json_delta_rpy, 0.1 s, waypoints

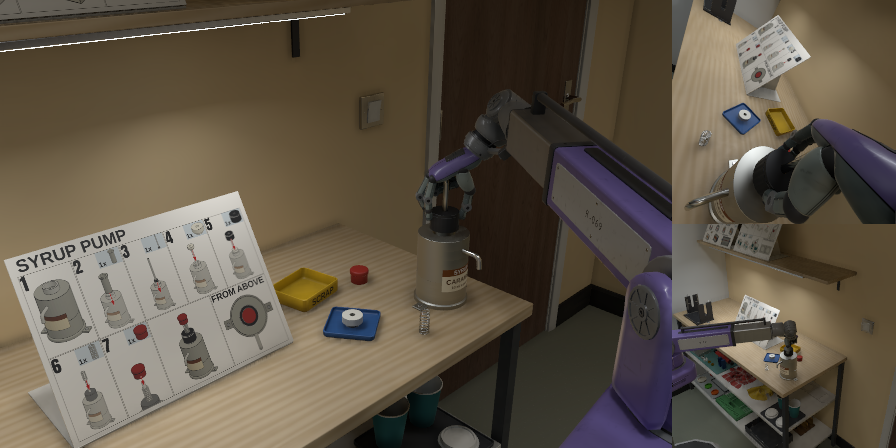R 614 -355 192, 0 -1 -100, 78 63 0, 50, tips 16 15 122, 24 79 123, 6 80 123, -8 28 65, -16 31 57. Base. Camera -47 709 697, 61 -69 -39, -75 -66 -1

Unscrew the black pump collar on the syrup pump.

{"arm": {"position": {"x": 0.0, "y": -0.8, "z": 0.2}, "rotation": {"roll": 0.3, "pitch": 0.4, "yaw": -0.3}, "grip": 0.38, "thumb": {"thumb_x": 0.0, "thumb_y": 10.0, "thumb_z": -2.0}, "index": {"index_x": 0.0, "index_y": -6.0, "index_z": 0.0}, "middle": {"middle_x": 0.0, "middle_y": -6.0, "middle_z": -1.0}, "ring": {"ring_x": -0.2, "ring_y": 0.0, "ring_z": -1.2}, "little": {"little_x": 0.6, "little_y": 0.1, "little_z": 0.5}}, "base": {"forward": -0.1, "left": 0.3, "turn_left": 0.1}}
